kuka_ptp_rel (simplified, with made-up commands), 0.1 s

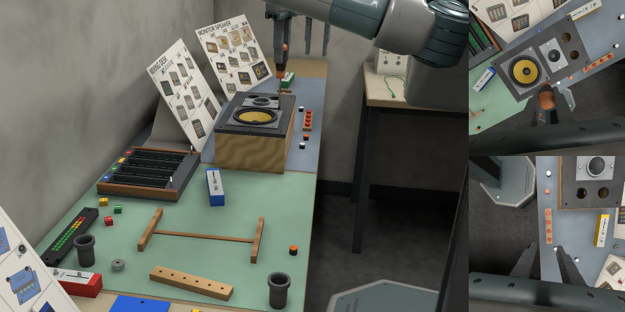R joints 117 72 -112 129 -81 88 -35, 443 -382 1033, 0 0 -100, 100 0 0, 46. L joints 104 6 -91 103 104 -87 -95, 485 -89 1075, -1 0 -100, -19 -98 1, 29. Torso joints 722. Base. Camera 97 1354 1451, 31 -85 -42, -94 -35 1

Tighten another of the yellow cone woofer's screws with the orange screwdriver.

L: PTP_REL {A1 -0.05, A2 0.01, A3 0.08, A4 0.11, A5 -0.13, A6 -0.05, A7 -0.29}
L: GRIP(0.0)
